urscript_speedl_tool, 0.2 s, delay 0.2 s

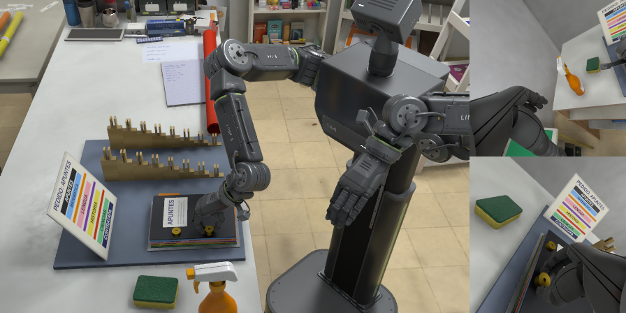R -51 928 793, 1 100 0, -99 1 11, 14, tips 11 26 104, 20 54 105, 5 52 104, -8 34 48, -18 34 44. L 226 683 648, 0 100 0, 75 0 66, 81, tips 13 10 103, 18 -89 104, 3 -90 105, -11 -90 102, -24 -88 86. Base. Camera 990, 1 66 75, 100 -1 0

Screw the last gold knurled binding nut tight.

speedl(in_tool([-0.001, 0.000, -0.002, -0.01, 0.00, 0.11]), a=5) # right
rq_move(255) # right
set_thumb([0.006, 0.009, -0.005]) # right
set_index([0.005, 0.005, 0.002]) # right
set_middle([0.000, 0.000, 0.000]) # right
set_ring([-0.005, 0.004, -0.003]) # right
set_little([0.000, 0.000, 0.000]) # right
speedl(in_tool([0.003, -0.001, 0.000, 0.00, 0.00, 0.00]), a=5) # left
rq_move(0) # left
set_thumb([0.000, 0.000, 0.000]) # left
set_index([0.000, 0.000, 0.000]) # left
set_middle([0.000, 0.000, 0.000]) # left
set_ring([0.000, 0.000, 0.000]) # left
set_little([0.000, 0.000, 0.000]) # left
set_base([0.000, 0.000, 0.00])
